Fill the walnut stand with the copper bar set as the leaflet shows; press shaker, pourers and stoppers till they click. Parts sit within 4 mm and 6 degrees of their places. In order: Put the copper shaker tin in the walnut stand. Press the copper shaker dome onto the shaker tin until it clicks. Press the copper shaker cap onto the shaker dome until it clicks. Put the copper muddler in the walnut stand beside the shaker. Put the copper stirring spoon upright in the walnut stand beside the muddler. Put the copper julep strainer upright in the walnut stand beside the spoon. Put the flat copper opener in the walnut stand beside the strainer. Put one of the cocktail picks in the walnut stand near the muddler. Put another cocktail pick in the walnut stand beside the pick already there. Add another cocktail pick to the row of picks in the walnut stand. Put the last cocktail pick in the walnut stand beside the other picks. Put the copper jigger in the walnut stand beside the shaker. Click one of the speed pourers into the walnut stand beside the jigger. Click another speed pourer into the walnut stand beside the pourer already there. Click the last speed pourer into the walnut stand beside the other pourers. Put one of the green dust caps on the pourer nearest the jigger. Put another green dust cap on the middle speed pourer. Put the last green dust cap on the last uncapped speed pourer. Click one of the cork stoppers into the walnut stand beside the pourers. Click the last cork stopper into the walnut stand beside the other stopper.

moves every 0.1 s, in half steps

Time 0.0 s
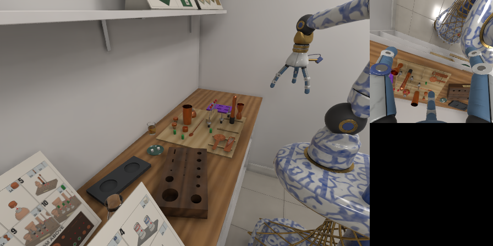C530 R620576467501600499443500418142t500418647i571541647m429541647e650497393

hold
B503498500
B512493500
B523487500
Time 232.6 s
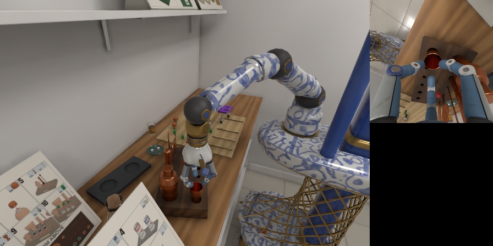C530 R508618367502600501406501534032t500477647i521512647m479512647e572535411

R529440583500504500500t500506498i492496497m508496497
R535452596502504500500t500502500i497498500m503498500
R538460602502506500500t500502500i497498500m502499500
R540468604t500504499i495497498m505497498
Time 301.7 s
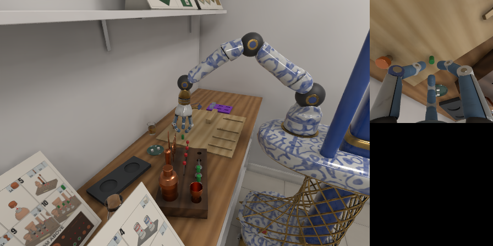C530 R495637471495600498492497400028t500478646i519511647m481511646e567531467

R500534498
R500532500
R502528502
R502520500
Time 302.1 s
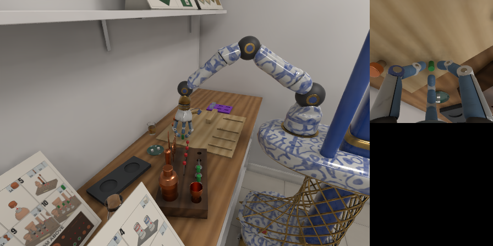C530 R495644471495600498492497400028t500478646i519511647m481511646e565534467

R500510500
R500504500
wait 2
Rt500502500i498499500m501499500
Rt500504500i496498500m503498500
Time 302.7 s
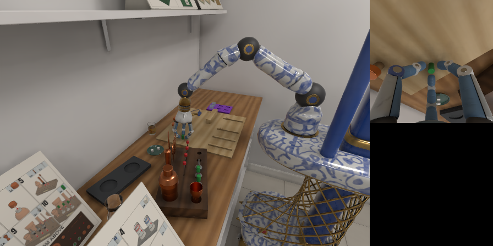C530 R495646471495600498492497400027t500479646i519511647m481511646e564535467

Ri496498500
Rt500504500i496498500m503498500
Rt500504500i496497500m504498500
Rt500504500i496497500m504498500
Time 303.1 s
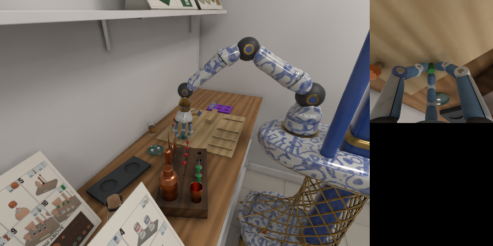C530 R495646471495600498492497400018t500484646i515508647m485509646e564535467

Rt500504500i495497500m504498500
Rt500504501i495498500m504498501
Rt500500499i498499499m501499500
Rt500503498i494497496m505497497
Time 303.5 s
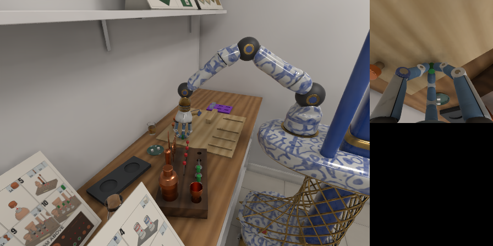C530 R495645471495600498492497400012t500487647i512507648m487508648e564535467

Rt500506496i490494494m509494494
Rt500508496i489494494m511494493
Ri490495494m510495494
hold
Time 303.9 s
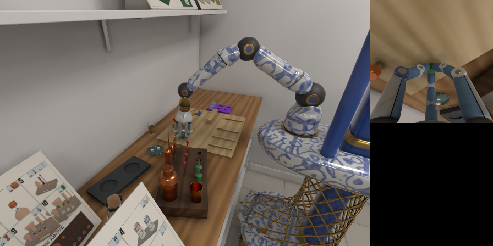C530 R495646471495600498492497400010t500487646i511506646m488507646e564535467

hold
R500486500i491495495
R501468496
R504440485
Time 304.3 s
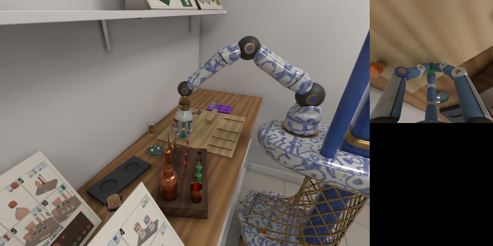C530 R495643471495600498492497400010t500487646i511506646m488507646e565533467

R508420471
R511414450
R517418431
R519430417
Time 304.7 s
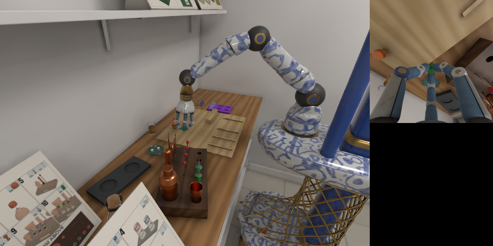C530 R498626461494600498492497400010t500487646i511506646m488507646e572523461

R522440408
R523450402
R525456400
R524464398
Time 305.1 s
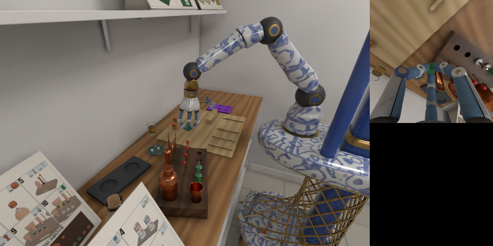C530 R503615441494600498491498400010t500487646i511506646m488507646e579516452

R524472396
R524478394
R526486394498500498500
R526500394
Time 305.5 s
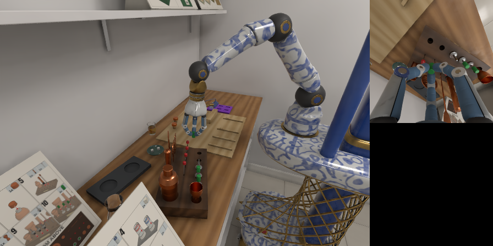C530 R508610419495600498491498400010t500487646i511506646m488507646e582513444

R523514400
R516530423
R511542450
R507540475i492494495
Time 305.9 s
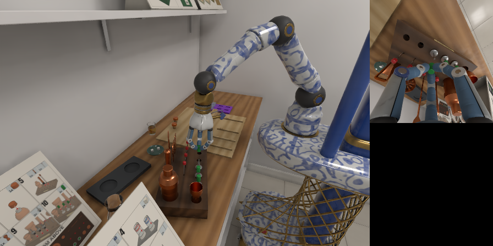C530 R512616403495600498491498400010t500487646i511506646m488507646e580516436

R503528490
R500514498
hold
hold
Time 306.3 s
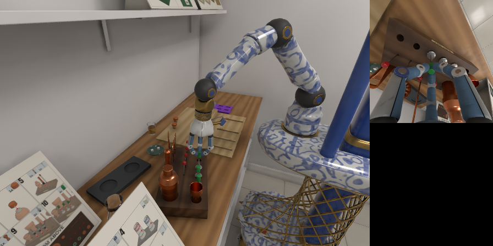C530 R512620401495600498491497400010t500487646i511505646m488507646e578517435

hold
hold
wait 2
R502504500t500508496i491496495m508494495
R502508500500500502500
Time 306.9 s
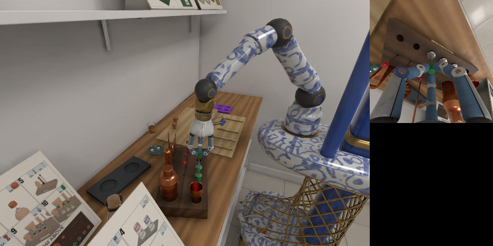C530 R512620401495600498491497400010t500487646i511505646m488507646e578517436

R502512500
R500512500
R500514502
R500514502
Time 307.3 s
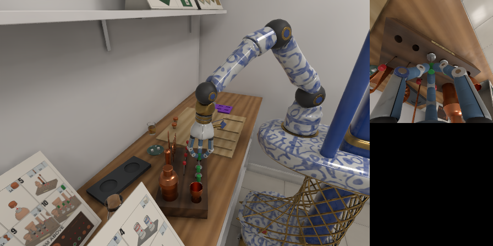C530 R512623401494600498492497400010t500487646i511506646m488506646e578518435

R500512500
R500510500
hold
hold
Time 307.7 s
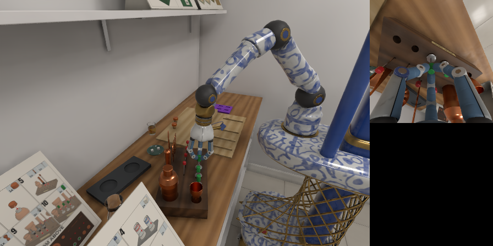C530 R512625401494600498492497400010t500487646i511506646m488506645e577518435

hold
R500504500
R500510500i492494496m509495495e501504490
R500516500e498506488
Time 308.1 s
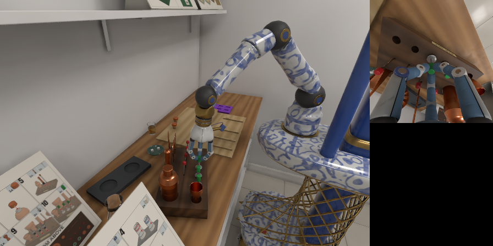C530 R512626401494600498492497400010t500487646i511505646m488507645e577519434

R502516500e495506493
R500514502e494506499
R500512500e494506499
Re496504499
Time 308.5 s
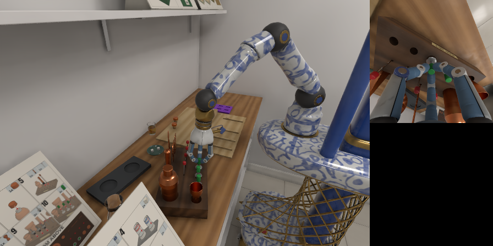C530 R512629401494600498491497400009t500487645i511505646m488507645e576520433

R500504500
hold
hold
R500504500502500500500t500504498i495497498m504497498
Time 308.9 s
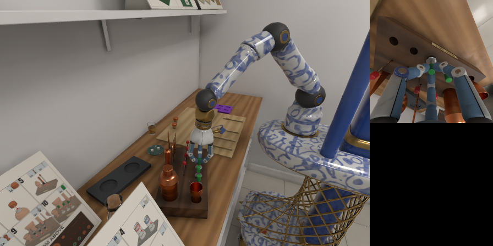C530 R512629401494600498492497400009t500487645i511505646m488507645e576520433

Rt500499500i499500500m501500500
Ri501500500m499500500
Rt500498500i502501500m499501500
Rt500498500m498501500
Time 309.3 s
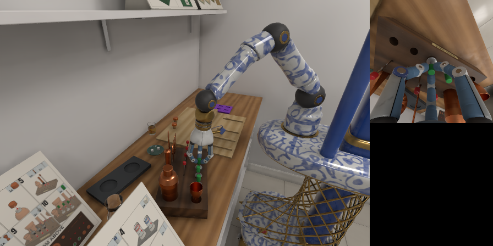C530 R512629401494600499491498400013t500485646i513506647m487507645e576520433

Rt500497500i502501500m498501500
Rt500498500m498501500
Rt500498500i503502500
Rt500498501i503502500m499501501
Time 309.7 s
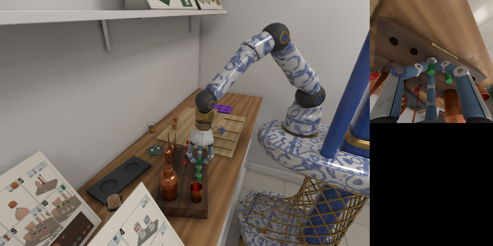C530 R512629401494600499492498400018t500482646i515507646m485508645e576520433

Ri502502500m499501501
Ri501502500m499501501
hold
hold
R502484500t500494500i505503500m495503500
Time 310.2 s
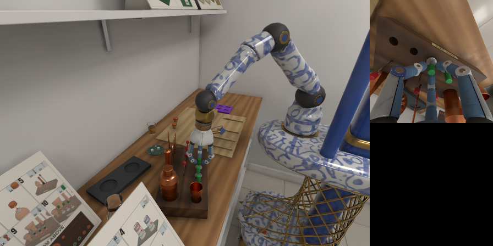C530 R512629401494600499492498400022t500481647i517510647m484509646e576520433

R501468504t500489500i509505500m490506500
R498444516
R492430533
R486430560
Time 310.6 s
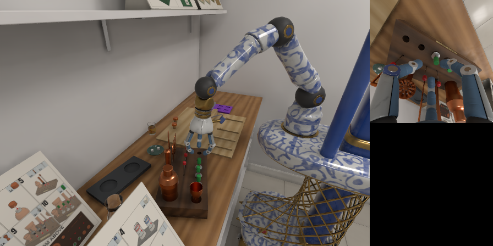C530 R511617406494600498492498400042t500470647i525514647m475515646e580516436

R481440583500500500500
R479456598500500502500
R478466604
R476476606
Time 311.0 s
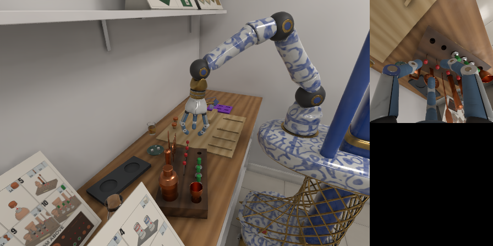C530 R506608426493600498492498400043t500470647i526515647m474515646e583512445

R474482606502500500500
R476488608502500502500
R476492608
R477496610502500502500
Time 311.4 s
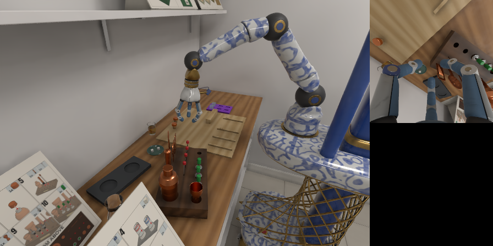C530 R501606449492600499492498400043t500470647i526515647m474515646e582513454

R475500610
R475502610
R476506608502500502500
R476510608
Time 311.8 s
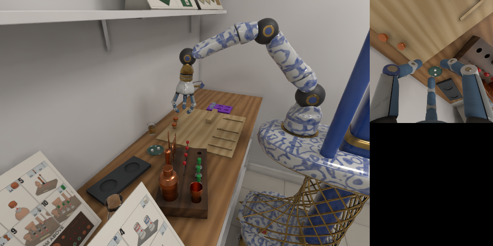C530 R496607472492600500492499400043t500470647i526515647m474515646e578517463

R476514608
R476518608503500504500
R476522606
R476528604
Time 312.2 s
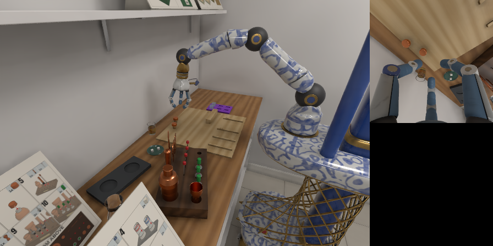C530 R490611494491600500492499400043t500470647i526515647m474515646e573526473

R476536602
R479548596
R481558585503502504500
R486564562
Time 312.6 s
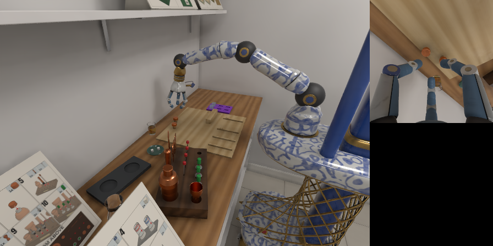C530 R486621513490600500491500400043t500470647i526515647m474515646e567540483

R491562538
R494548517
R497530505
R500514500
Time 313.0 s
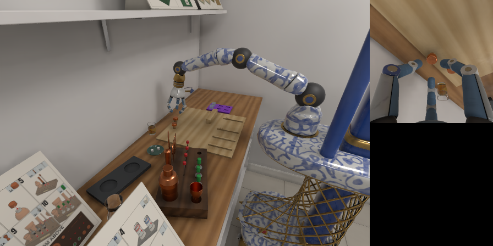C530 R485630517490599501491500400043t500470647i526515647m474515646e565548486

hold
hold
hold
hold
R496508499
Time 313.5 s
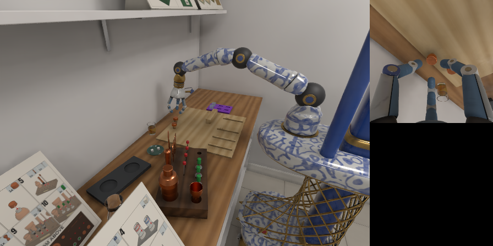C530 R485631517489599501491500400043t500470647i526515647m474515646e565548486

R494516499
R494526499
R498532500
R498532500
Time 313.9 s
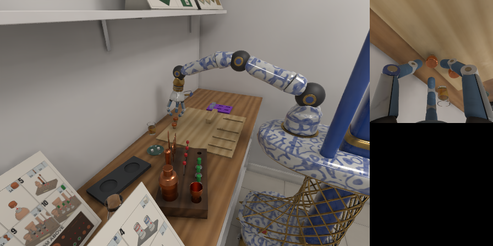C530 R484636517490599501491500400043t500470647i526515647m474515646e563551486

R500532500
R500528500
R500522500
R500512500
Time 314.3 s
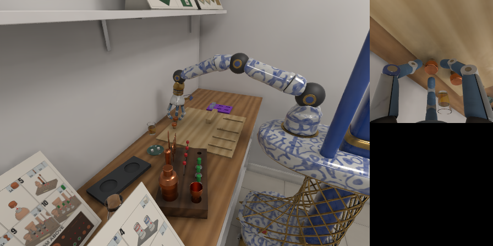C530 R484642517490599501491500400043t500470647i526515647m474515646e562554486

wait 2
Rt500503500i498499500m502499500
Rt500505500i496498500m504498500
Rt500505500i496498500
Rt500505500i496498500m504498500
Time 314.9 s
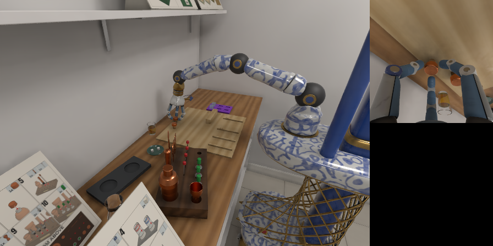C530 R484642517489599501491500400036t500474647i523513647m477514646e562554486

Rt500505500i496498500m504497500
Rt500505500i496498500m504497500
Rt500505500i496498500m504497500
Rt500505500i496497500m504498500
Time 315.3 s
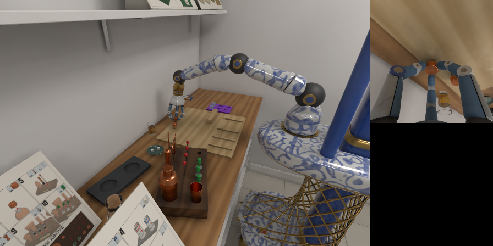C530 R484642517489599501491500400026t500480647i519511647m481511647e562554486

Rt500501499i499499499m501499499
Rt500505498i494496497m507496497
Rt500509495i489494494m512493494
Rt500512495i486492493m514491493
Rt500509496i488494495m511493495
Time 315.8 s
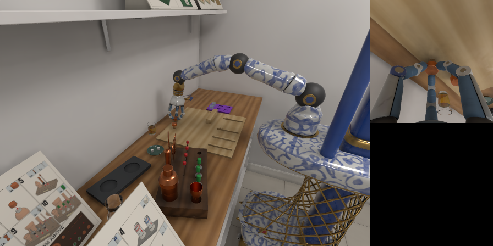C530 R484642517489599501491500400024t500481646i517510646m482511646e562554486

Rt500507497i491495496m509494496
hold
hold
R502486500
R501468496
